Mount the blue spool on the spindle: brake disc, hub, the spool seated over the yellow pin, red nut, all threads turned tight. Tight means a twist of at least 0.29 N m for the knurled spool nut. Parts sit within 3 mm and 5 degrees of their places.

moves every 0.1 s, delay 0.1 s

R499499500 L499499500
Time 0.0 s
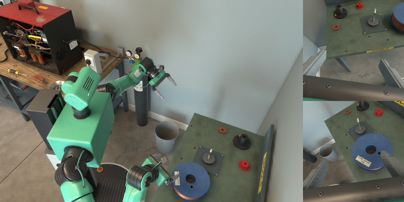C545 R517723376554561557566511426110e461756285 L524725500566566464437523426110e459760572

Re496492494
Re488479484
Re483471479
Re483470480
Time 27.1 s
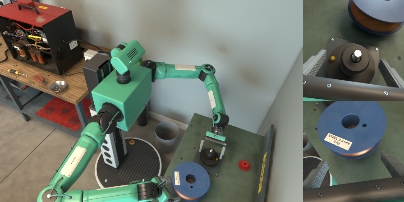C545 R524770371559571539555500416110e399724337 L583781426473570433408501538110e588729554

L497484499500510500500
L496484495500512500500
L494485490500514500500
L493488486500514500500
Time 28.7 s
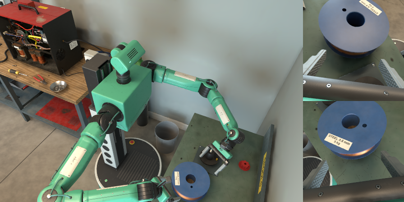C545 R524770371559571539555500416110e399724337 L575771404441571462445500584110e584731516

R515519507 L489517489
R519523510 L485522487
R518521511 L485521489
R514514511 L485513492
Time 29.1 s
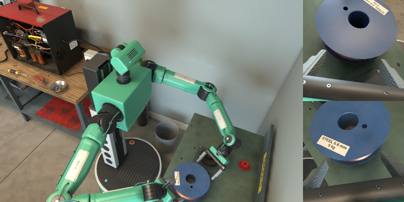C545 R530778374559571539555500416110e405732336 L570778399441571462445500584110e583734512

R511507509 L488506495
R509502507 L490501496
R509500507 L491500496
R509499507 L491500495
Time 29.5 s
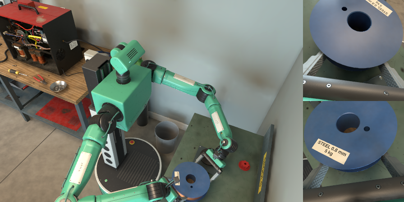C545 R533781376558571539555500417110e410739336 L567781397441571462445500584110e581737510

Le498498494
L490500495
hold
R509497507 L490498495
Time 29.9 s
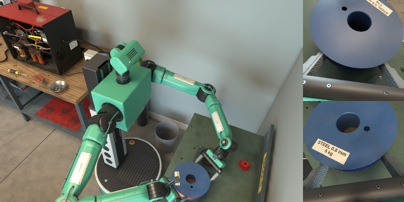C545 R533781376558572539555500417110e411739336 L567781397442572462445500584110e582735510

R509489507 L490490495
R509479506 L490480496498499501500
R510469505501497498500 L489469497498496502500
R509461505501494496500 L486460499497493502500
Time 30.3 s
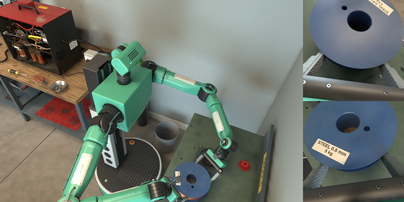C545 R535780376556573539556501417110e412739336 L568780397443573462444499583110e582734511

R508456505502491496500 L483454501497490502500
R509455504502489496500 L482453502497488502500
R512456504502488496500 L485455502496487502500
R515460506502488496500 L487458503496487502500
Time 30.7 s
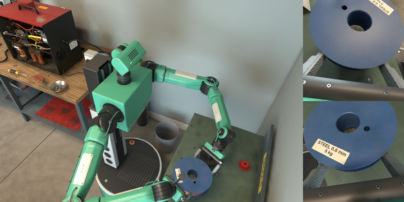C545 R536766374549573547568501427110e416739335 L565766400449573454432499573110e585726518

R518464511503488496500 L491462506496487501500
R520468515503488496500 L493466510496487501500
R522474521503488497500 L495471513496487501500
R524478524503488497500 L498476516496487501500
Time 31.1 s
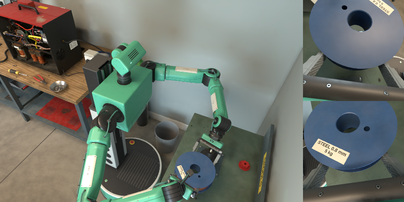C545 R542757374539573556581501442110e429742334 L565757405459573445419499558110e588718528

R528483528503488497500 L502480519496487501500e502484527
R530487531504488497500 L505484521496487500500
R531488533504488497500 L506485522496487500500
R530489534503488497500 L506486521496487500500
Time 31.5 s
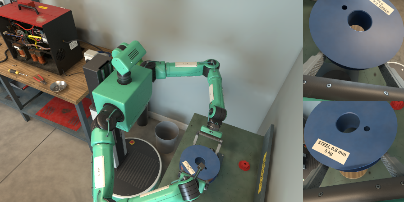C545 R552755381527573563591501459110e448746336 L569755416471573438409499541110e589711542

R530488535503488498500 L507486521496487500500
R530488535504488498500 L507486521496487500500
R530488536504488498500 L508486520495487499500
R529489536504488498500 L508487519496487499500
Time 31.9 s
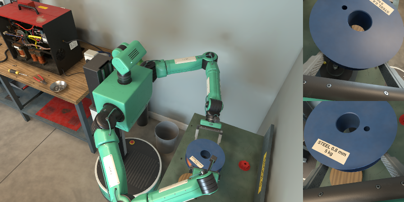C545 R565755390514573567598501478110e467748341 L574756428484573434403499522110e587706556

R529488536504488498500 L509486519496488499500e494488521
R528488537504488499500 L509486519496488499500
R527488537504488499500 L509486518496488499500
R525488535503489499500 L509486516496488498500
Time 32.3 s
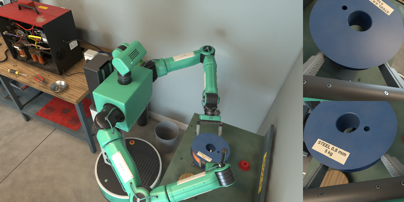C545 R577756401501573569600501497110e486747350 L579756440497573432400498503110e584701568

R519487530503491499500 L507486510496491498500
R512487525503494499500 L504486505496494498500
R505487518504497499500 L501485498496497498500
hold
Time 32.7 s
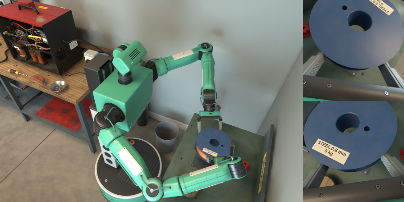C545 R585756408493573568600501509110e499744359 L582756447505573432400499491110e582701576

hold
hold
hold
R498495513503499499500 L497494493496499498500
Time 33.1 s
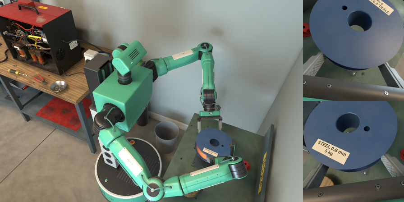C545 R585756408493573568600501510110e500744360 L582756447505573432400498490110e582701576

R497503513 L496502493496498498500
R497507513504499500500 L496506493e504505492
R498505512 L498503492
R497502512 L498501492
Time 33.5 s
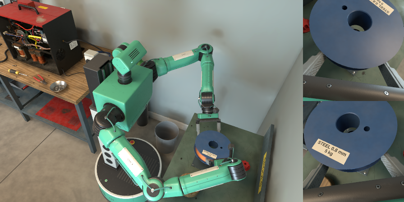C545 R586763408491573568599501511110e500746360 L582763447507573432401498488110e582703576

R496503512 L497502493
R497506512 L498505492
R498509511 L499507492
R498508511 L499506492
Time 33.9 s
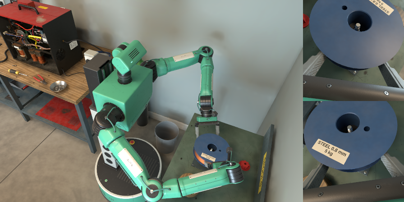C545 R585770408492573568599501511110e498749361 L581771447507573432401498488110e583707575

R498504511 L498502492e503506492
R498501512 L498499492e503503494
R497500512 L498498492
R498500511 L498498492
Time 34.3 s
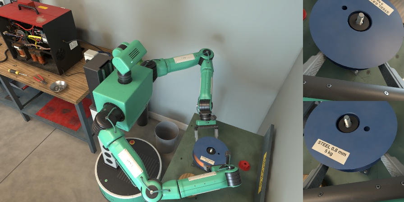C545 R585778409491573568599501511110e497753362 L581778447507573432401498488110e584711574

R498499511 L499497492
R498497511 L499497492
hold
R499497512502500501500
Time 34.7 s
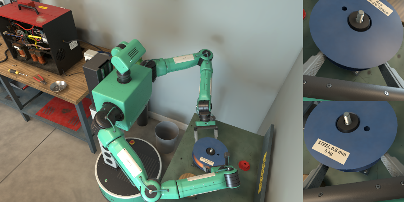C545 R585779408493572569599500511110e497754362 L581779447508572431401500489110e584713574

hold
R499497510 L499497495498500499490
R500497500 L498497505498500499490
R501496488 L497496516498500499490
R501494478 L497495520498500500465
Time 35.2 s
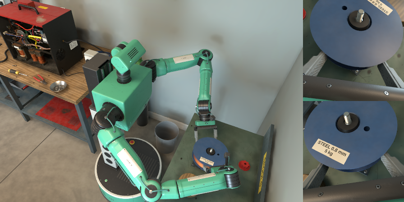C545 R585779408492572569599500512110e498754362 L581779448508572431401500488100e584713575

R500491474 L498492520e492494520
R500485479 L499484512499499500500
R497480485 L501477504500498499500
R489481491 L509476498500498500500
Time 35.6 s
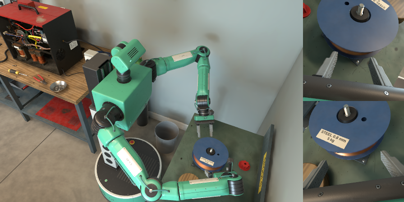C545 R586776399492571570599500511110e498750361 L581775456509570429401500488065e580712584

R480485497 L520476492500498500500
R468487503 L532476487499497500500e503487487
R457486507 L541478483499496499500e504486485
R451486508 L548483482499496499500
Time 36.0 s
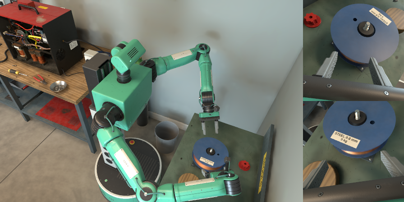C545 R578769397492571570599500511110e491750355 L589766453511570429401500484065e580706582

R449486508 L549489481499496499500
R449485509501500500500 L550501482499496500500
R448485509 L548513482499495500500e510511472
R448486509 L544522480499495499500e510515469
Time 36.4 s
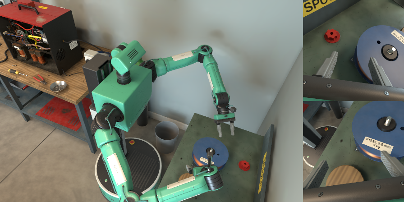C545 R557764401493571570599500511110e474753346 L610761445515569429402500479065e583706574

R448486509 L539529479499496499500e509519468
R450486509 L530536478499496499500
R453486509 L522539477499496499500
R461489507 L512534481499497499500
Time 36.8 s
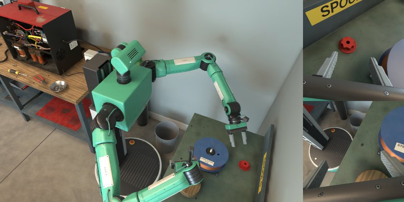C545 R535758404492571570599500511110e456752339 L628773436520568429404500473065e587713560

R472492505 L506524487499497499500
R485495504 L502513494
L499504498
hold
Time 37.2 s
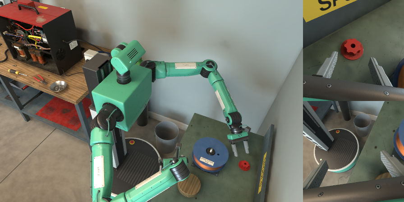C545 R523755406492571570599500511110e446750337 L632784429523567429405500469065e589719552

hold
hold
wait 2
L499498501
hold
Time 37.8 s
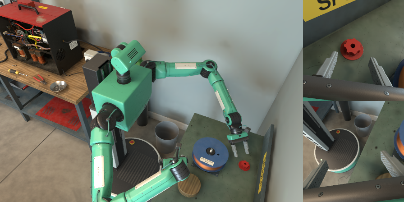C545 R523755406492571570599500511110e446750337 L632784429523567429405500469065e589719552

hold
hold
L501505494
L504512486
L506516480
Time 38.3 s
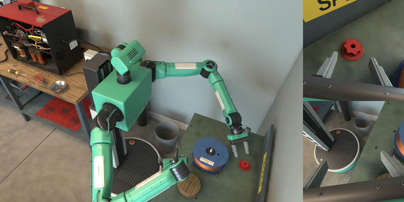C545 R523755406492571570599500511110e446750337 L632785428523567429405500469065e589720550

L507516479
L506515483
L504511487500500500500
L502505494
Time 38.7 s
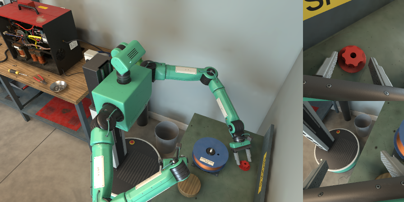C545 R523755406492571570599500511110e446750337 L636792420523567429405500469065e589727540

L500501499
hold
hold
L499498500500500500460
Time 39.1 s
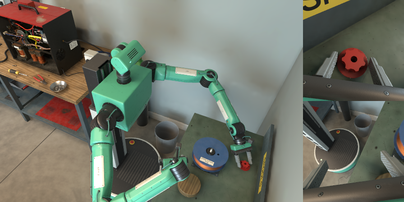C545 R523755406492571570599500511110e446750337 L637794418523567429405500469065e588729538

L499498500500500500460
L499498500500500500460
L499498501500500500460
L499498501500500500490
L499496501500500500490
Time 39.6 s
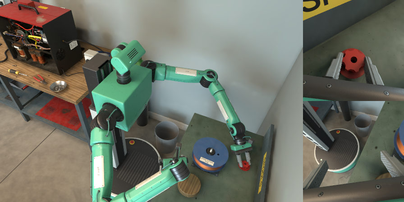C545 R523755406492571570599500511110e446750337 L637794417523567430405500469043e588728538

L499486501500500500490
L499474502
L498463507
L495456513e502474516
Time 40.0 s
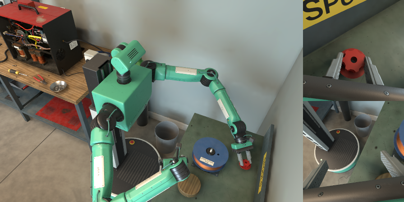C545 R523755406492570570599500511110e446750337 L637788418523567430405500469043e589725539

Re501497499 L489456519e501472523
L481461521500501500500e499474526
L469469519
L459477515
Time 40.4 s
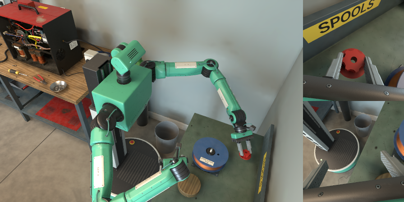C545 R523755406492570570599500511110e446749336 L632771424523567429405500470043e589713549

L456482512
L457485510
L465489508
L476491506499501500500e498493506
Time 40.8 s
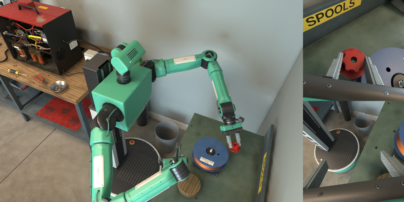C545 R523755406492570570599500511110e446749336 L614763430522567429405500470043e587704558

L488495504
hold
hold
hold
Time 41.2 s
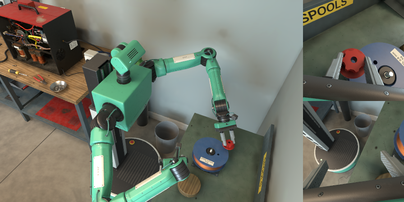C545 R523755406492571570599500511110e446749336 L608760431522567429404500470043e586702560

hold
hold
L485500498
L470501495
L458502493
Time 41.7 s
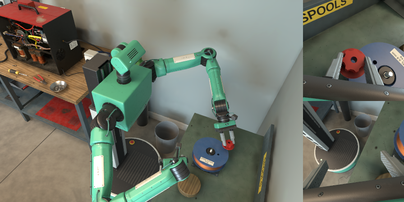C545 R523755406492571570599500511110e446749336 L606761431522567429404500471043e586702560

L454502492e503506488
L459502493e502503486
L469501495e502505489
L483504498e501505492
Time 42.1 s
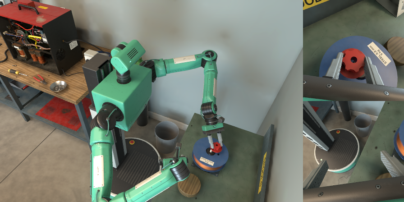C545 R523755406492571570599500511110e446749336 L588762427522567429405500470043e587704556

L495506500e501505496
L499507501
L499507501
L499508502
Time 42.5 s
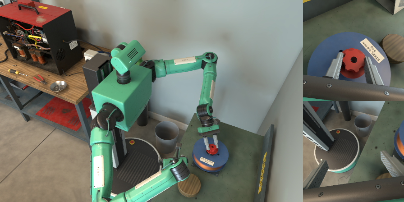C545 R523755406492571570599500511110e446749336 L584765426522567429404500470043e588706554

L500506501
L500503501
hold
L499500501
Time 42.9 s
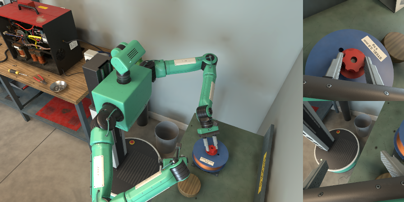C545 R523755406492571570599500511110e446749336 L584767426522567429404500470043e588708554

hold
L499500501500500500517
hold
hold
hold
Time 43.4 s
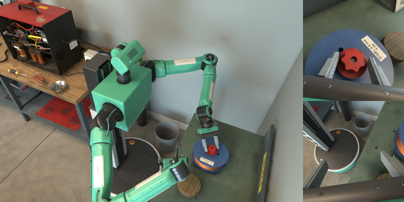C545 R523755406492571570599500511110e446749336 L584768426522567429404500471060e588708554

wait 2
L499499501501500500500
L499495502505500502500
L499491502509500503500
L499488502512500503500
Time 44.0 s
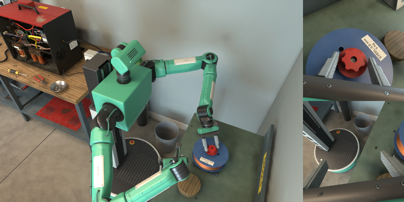C545 R523755406492571570599500511110e446749336 L584767427521571432404499470060e588706553

L499487502512500503500
L499490502510500503500
L499494501507500502500
L498497500505500501500e498491489
